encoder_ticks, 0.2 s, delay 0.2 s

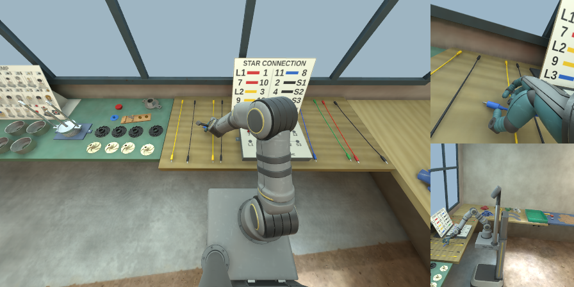R joints -7 36 19 114 47 -22 -2, 536 204 24, 19 46 -87, 92 -38 0, 16, tips 14 19 90, 14 60 91, 5 37 62. Torso joints 526. Base. Head 0 57. Camera 9 159 664, 54 0 -84, 0 -100 0
1970,2453,2261,3342,2583,1801,2031,16,14,19,90,14,60,91,5,37,62,526,0,0,2048,2047,2700

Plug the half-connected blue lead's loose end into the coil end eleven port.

1958,2481,2250,3314,2589,1806,2015,12,14,24,90,14,55,91,5,37,62,526,0,0,2048,2046,2699
